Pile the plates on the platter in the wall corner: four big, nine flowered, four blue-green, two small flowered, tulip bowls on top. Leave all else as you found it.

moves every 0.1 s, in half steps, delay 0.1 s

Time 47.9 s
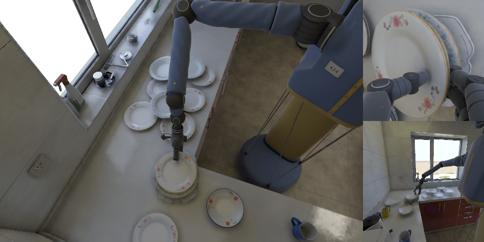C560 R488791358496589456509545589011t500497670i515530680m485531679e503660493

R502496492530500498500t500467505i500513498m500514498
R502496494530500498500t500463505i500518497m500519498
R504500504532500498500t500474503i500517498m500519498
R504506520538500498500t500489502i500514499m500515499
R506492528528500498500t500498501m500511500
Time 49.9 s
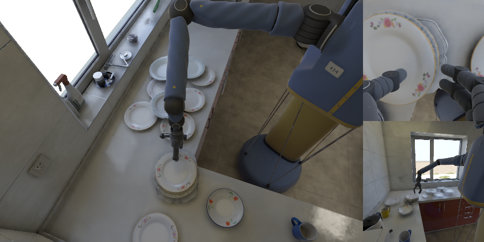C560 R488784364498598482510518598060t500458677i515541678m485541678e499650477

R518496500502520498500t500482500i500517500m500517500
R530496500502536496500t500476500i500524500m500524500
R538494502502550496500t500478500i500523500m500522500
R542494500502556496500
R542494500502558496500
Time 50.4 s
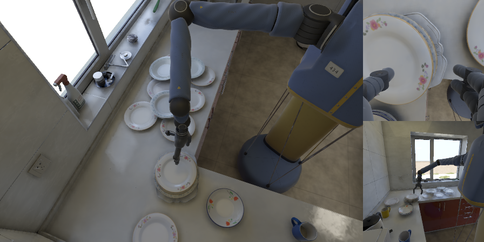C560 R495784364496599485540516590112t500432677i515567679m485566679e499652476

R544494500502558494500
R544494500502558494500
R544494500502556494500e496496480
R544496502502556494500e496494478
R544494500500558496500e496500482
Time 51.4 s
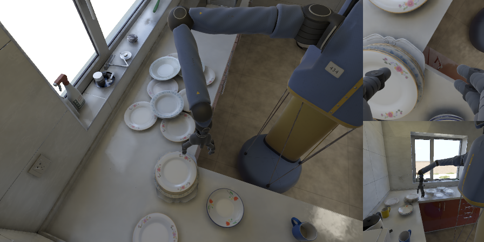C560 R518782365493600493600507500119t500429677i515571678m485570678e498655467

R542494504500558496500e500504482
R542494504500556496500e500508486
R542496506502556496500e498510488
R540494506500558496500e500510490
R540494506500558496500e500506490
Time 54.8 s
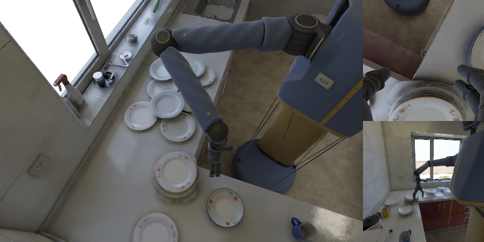C560 R532781345501600500509500400119t500429677i515571678m485570678e476657428

B516498507
hold
hold
hold
hold
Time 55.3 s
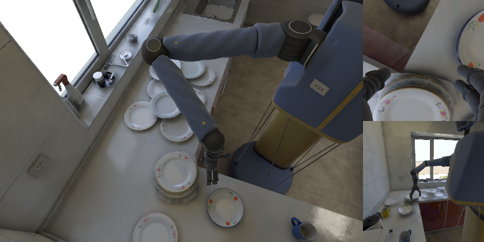C560 R530780340500600500511500401119t500429677i515571678m485570678e473657423

hold
R496520498
R496544502
R494572504
R490590504e504548498
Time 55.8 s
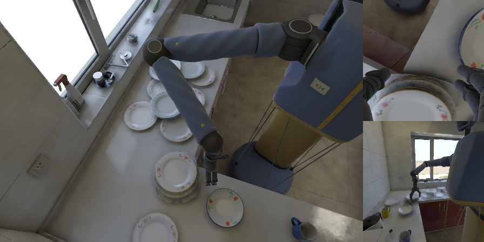C560 R529787339500600500511500401119t500428677i515571678m485570678e473662422

R486594504
R482580500
R478554502
R472528502
R464510506500498502500
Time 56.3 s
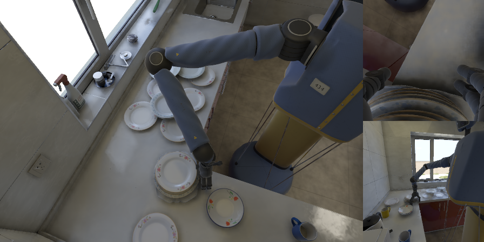C560 R523808340500600500511500401119t500428677i515571678m485570678e474672423

R454502508500496504500
R444498510498494506500e498488530
R426498512498492506500
R412498516498488506500t500498500m500499500
R404496518498486508500
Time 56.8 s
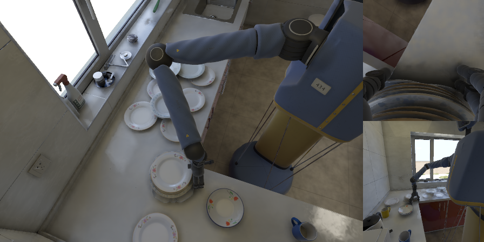C560 R510809343498600500516500401119t500429677i515571678m485571678e473669431

R398496518498484510500t500498499e498482546
R398496514496484510500t500498499m500498500e500484542
R396494510496482510500e500486544
R396494508496482508500t500497500e502492538
R396494504496482508500m500498500e500488534
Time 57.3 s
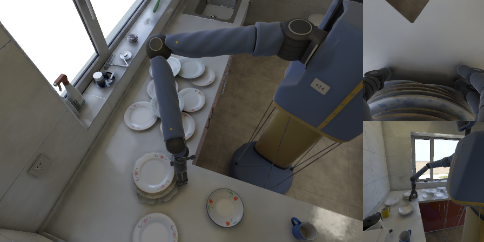C560 R484810347491600498532501405120t500429676i515571678m485571678e473666441

R396494502494480510500i500499500e502492526
R394494498494480510500i500498500e502494524
R394494494494480510500e502498518
R396494490494480510500i500496501e500496508
R396494486494480510500i500495501
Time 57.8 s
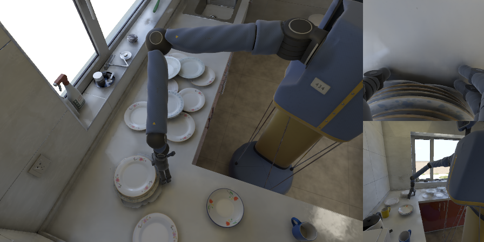C560 R458810347487599493550500413122t500427677i515574677m485570678e473664445

R396494482494478510500i500493501
R396494480492478510500t500500499
R396494476492478510500i500492502
R398494472494478510500i500492502e498504470
R400494468494478510500i500491502m500500499e498506462
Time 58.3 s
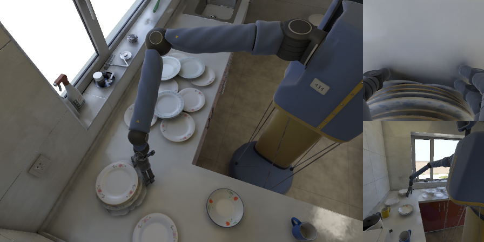C560 R434810344485598486565499424122t500427676i515574677m485570678e473664444

R402494462492476510500t500500501e498506456
R402494458492476512500i500490502
R404494454492476512500i500490502m500499500
R408494450492478510500t500501500i500490502
R412494448494478510500i500490502m500498501
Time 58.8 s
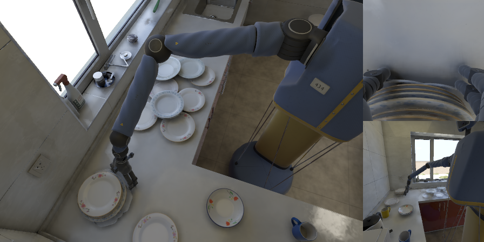C560 R407810335485596475582498443122t500428677i515572677m485572677e473667430

R420494446494480510500i500490502
R430496448496482510500i500490502
R442496452498484508500m500497501
R452496456498486508500i500489502m500496501
R466496464498490508500
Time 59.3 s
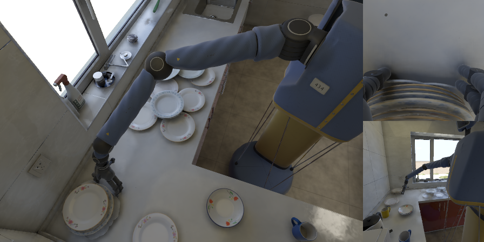C560 R388810324489595469591497459121t500428676i515571678m485572678e475674410

R480494476
R496488490500500508500
R506476504t500500501m500496501e496482516
R512450516
R520424524i500502500m500497500
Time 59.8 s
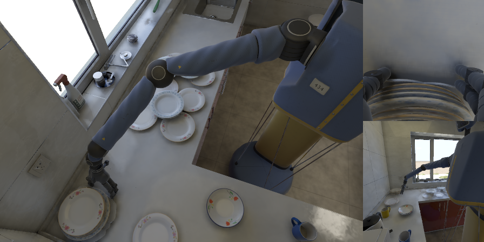C560 R385807322489594469593499462116t500428677i515563679m485569679e475669412

R522408530i500507499m500501500
R520400528t500500499i500508498m500502499
R516398524e496446540
R516404522i500503499e496456538
R514424518m500501500e500480530
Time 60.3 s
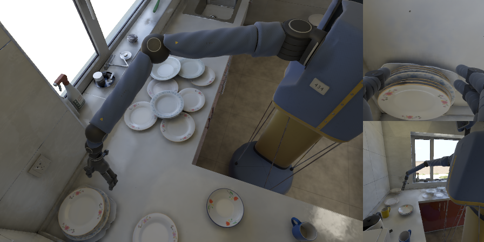C560 R389785328486594468592501462119t500428677i515569678m485570678e472655428

R512448512
R506472506
hold
R504496500
hold
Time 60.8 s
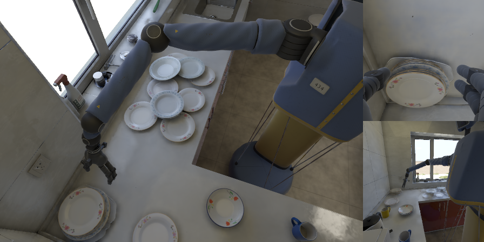C560 R390774331487594469592500462120t500428676i515570678m485571678e473650435

hold
hold
hold
R504494500
hold
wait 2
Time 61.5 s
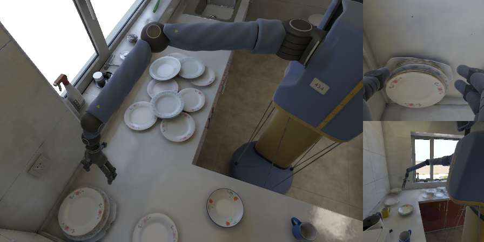C560 R391773331487594469592500462120t500428676i515570678m485571678e473650435

R512498498500490502500t500509500i500491500m500492500
R524500494498478506500t500513500i500487500m500488500
R540504490498464510500i500487500m500488500
R552506488498452512500t500507500i500487500m500488500
R558506484496446514500i500487500m500488500
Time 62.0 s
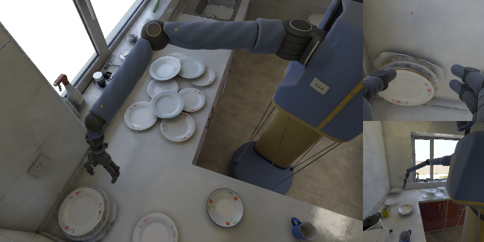C560 R396775330489593466598505481096t500440676i515558678m485559678e473649437

R558508484496446514500t500504500i500488500m500488500e500514516
R558510486496446514500t500506500i500488500m500488500e500516514
R558510486496446514500t500509500i500488500m500488500e500514510
R558508484494446514500t500511500i500488500m500488500e500508506
R558508484494446514500t500512500i500488500m500488500e498512506
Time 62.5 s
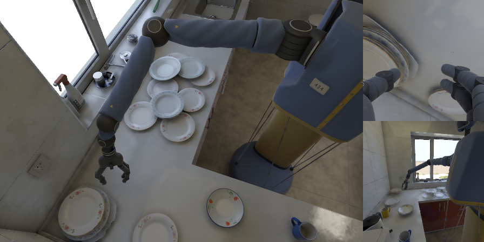C560 R412778325496591459593518531070t500448676i515539678m485541678e473650443

R558506484492446516500t500512500i500490500m500488500e500518510
R558508486492446516500t500512500i500495500m500495500e500516506
R556510488492446516500t500512500i500497500m500495500
R558508488492446514500t500502500i500498500
R558508488490446514500t500509498i500490498m500489498e498518500
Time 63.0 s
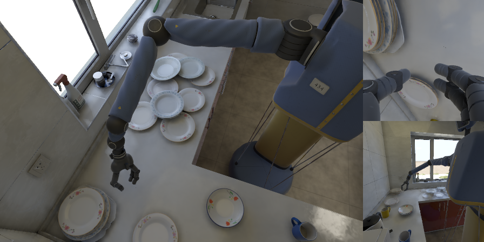C560 R428781321507588453558535573039t500467676i515528678m485529678e473651447

R558508490488446516500t500502500i500499500m500499500e498522506
R556510494488448516500t500511497i500494498m500494498
R556508492488448516500t500501501i500504501m500504501
R556506490488446514500e498522492
R558508492488446514500
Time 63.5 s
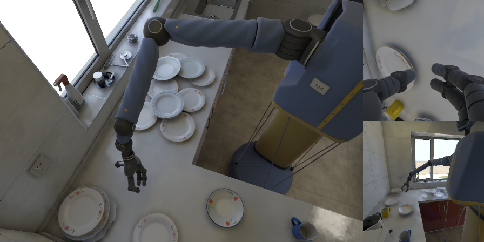C560 R443784318519584450510549586031t500472676i515526677m485526678e473654448

R558510492486448514500
R556508490484448514500
R556510492484448514500
R554508494484452514500e496518486
R542504494488464510500e498524490
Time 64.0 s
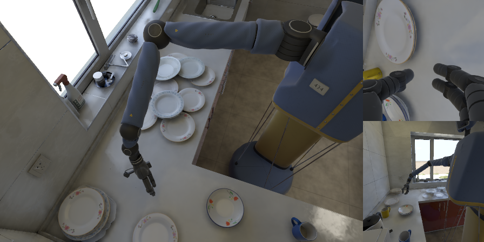C560 R457788316531581450467558575034t500471676i515527678m485527678e473655445

R530504498492476506500e498512486
R516500498496486502500e498508484
Re502506490
R502496500500500500500
hold
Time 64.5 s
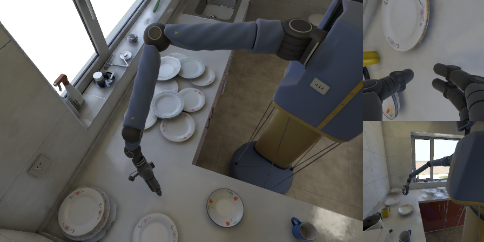C560 R462789315535580451454560565034t500471676i515527678m485527678e473657444

hold
B503496502
B507488506
B512480509
B517473512
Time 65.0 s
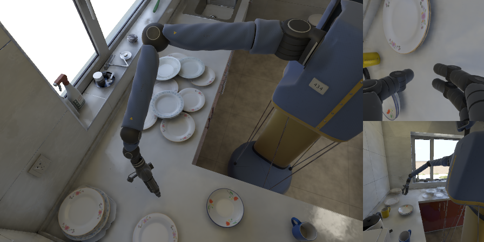C560 R459788313536580452453560564034t500471676i515527678m485527678e467657442

B520468515
B522463517
B524461517
B525461518
B523463517
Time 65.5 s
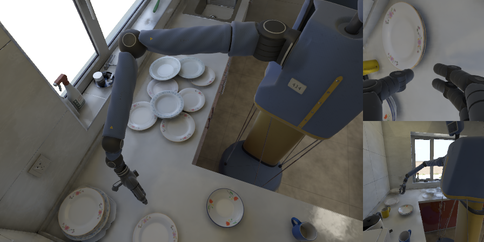C560 R441789303539580454449560561034t500471676i515527678m485527678e442657432

B521467515
B518472513
B513478510
B508486507
B504494503
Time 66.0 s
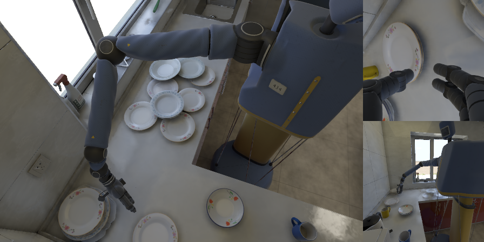C560 R431789296541580456446560559034t500471676i515527678m485527678e427657426

hold
hold
hold
hold
R504516498
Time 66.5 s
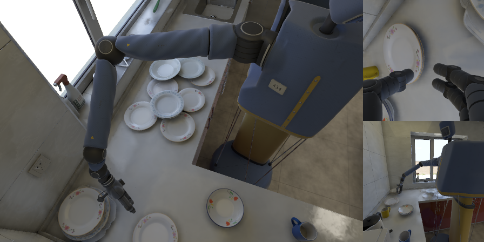C560 R430788295541580456446560559034t500471676i515527678m485527678e425657425

R510532494
R516552490
R516564488
R514556492
R514538490498502502500
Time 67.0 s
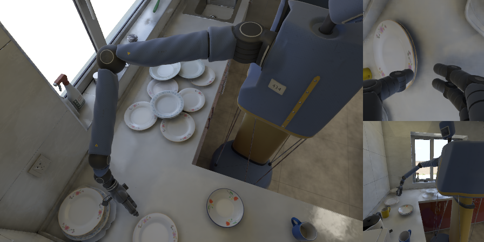C560 R433801293542580456446560559034t500471676i515527678m485527678e426663419

R540524460
R570518428
R590510404e514524412
R592500402
R578498420500500500500
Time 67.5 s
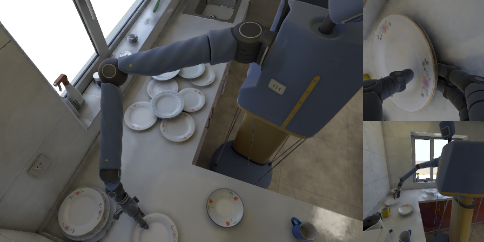C560 R448807276541580455446560559033t500471676i515527678m485527678e428669406

R556500444
R534500468
R518498486
Ri500501501
hold
